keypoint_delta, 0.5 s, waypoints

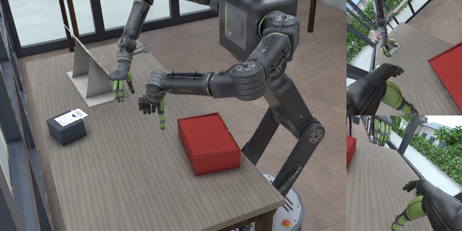R -256 865 1537, 10 97 -23, -41 -17 -90, 90, tips 14 -7 124, 24 96 126, 6 100 125, -10 40 67, -21 39 60. L -111 804 1250, 0 100 0, 35 0 -94, 96, tips 15 12 123, 21 -106 124, 4 -106 125, -12 -107 122, -28 -104 102. Base. Camera 975, -4 54 84, 100 7 0

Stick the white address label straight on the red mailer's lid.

R507502487386495472478497524t501519500i500483500m500483500r500500499l500500500 L500500500500500500500500500t500500500m500500500l500500500 B500500500
